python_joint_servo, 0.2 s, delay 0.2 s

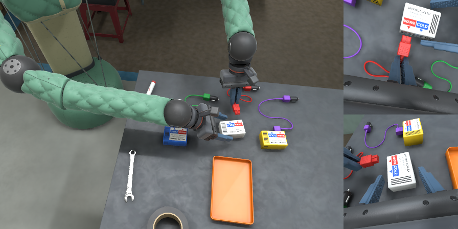R joints 76 -1 -83 49 -83 34 -28, 1027 326 35, 35 75 -57, 91 -42 0, 75. L joints 89 52 -96 81 88 -63 5, 961 410 52, 31 -15 -94, -42 -91 0, 5. Torso joints 578. Camera 1314 -67 831, -46 28 -85, 51 86 0
right.servo_j([1.333, -0.026, -1.446, 0.854, -1.447, 0.587, -0.486])
right.gripper.move(0.075)
left.servo_j([1.550, 0.906, -1.667, 1.414, 1.540, -1.101, 0.084])
left.gripper.move(0.005)
torso.move(0.578)

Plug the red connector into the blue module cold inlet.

right.servo_j([1.395, 0.004, -1.464, 0.915, -1.466, 0.624, -0.388])
left.servo_j([1.581, 0.906, -1.684, 1.432, 1.551, -1.112, 0.101])
left.gripper.move(0.000)
torso.move(0.575)
